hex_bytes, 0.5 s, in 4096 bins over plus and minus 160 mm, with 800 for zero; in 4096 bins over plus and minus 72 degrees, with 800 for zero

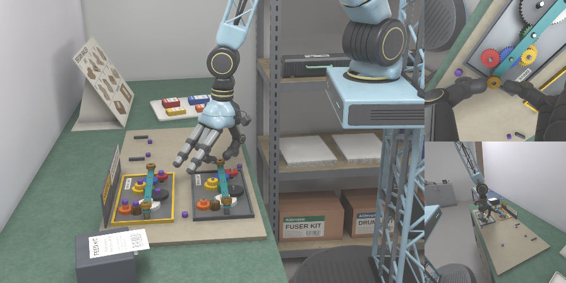R 1 579 1303, -7 100 -4, -76 -8 -64, 26, tips 0 -26 158, 30 125 157, 0 24 160, -30 123 159. Base. Camera 639, -1 37 93, 100 3 0

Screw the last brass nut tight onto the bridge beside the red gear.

8107F27FE7F888F193D3E800800800800800800800800800800800800800800800
